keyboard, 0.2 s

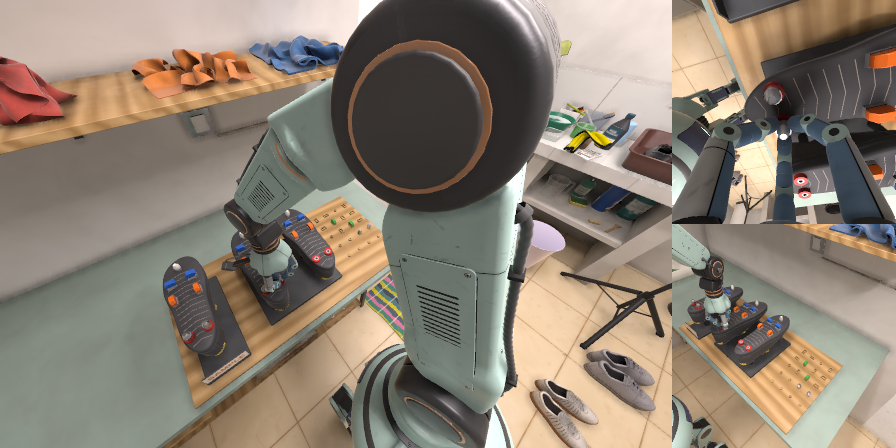R -151 538 288, 0 100 0, 12 0 99, 13, tips 0 -15 146, 13 6 146, -12 8 146. Base. Camera 714, 0 75 67, 100 0 0

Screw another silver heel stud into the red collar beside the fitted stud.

> e23 x13
